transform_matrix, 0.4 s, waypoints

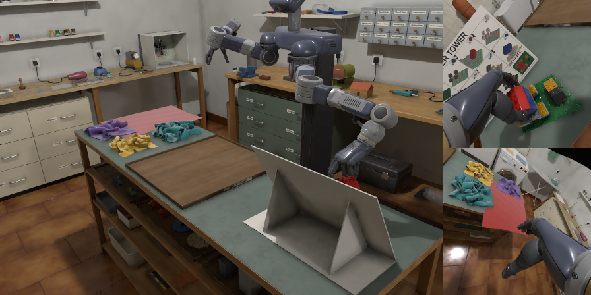R 302 -498 311, 0 0 -100, 100 0 0, 96, tips 15 -12 123, 21 106 124, 4 106 125, -13 107 122, -28 104 102. L 171 753 115, 0 0 -100, -100 -4 0, 58, tips 15 -12 124, 24 -84 125, 6 -84 125, -10 -43 56, -22 -42 51. Base. Camera 790 1713 707, -20 -90 -39, -97 23 -5
right matrix: 0.001 1.000 0.000 0.302 1.000 -0.001 0.001 -0.498 0.001 0.000 -1.000 0.311; gripper: 0.096; thumb: 0.015 -0.012 0.123; index: 0.021 0.106 0.124; middle: 0.004 0.106 0.125; ring: -0.013 0.107 0.122; little: -0.028 0.104 0.102
left matrix: 0.044 -0.999 0.000 0.171 -0.999 -0.044 -0.004 0.753 0.004 0.000 -1.000 0.115; gripper: 0.058; thumb: 0.015 -0.012 0.124; index: 0.024 -0.084 0.125; middle: 0.006 -0.084 0.125; ring: -0.010 -0.043 0.056; little: -0.022 -0.042 0.051
base: 0.000 0.000 0.000

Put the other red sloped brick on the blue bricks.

right matrix: 0.001 1.000 0.000 0.302 1.000 -0.001 0.002 -0.498 0.002 0.000 -1.000 0.311
left matrix: 0.046 -0.999 -0.002 0.171 -0.999 -0.046 -0.002 0.752 0.002 0.002 -1.000 0.109; gripper: 0.043; thumb: 0.017 -0.041 0.119; index: 0.023 -0.067 0.123; middle: 0.006 -0.070 0.122; little: -0.021 -0.042 0.051
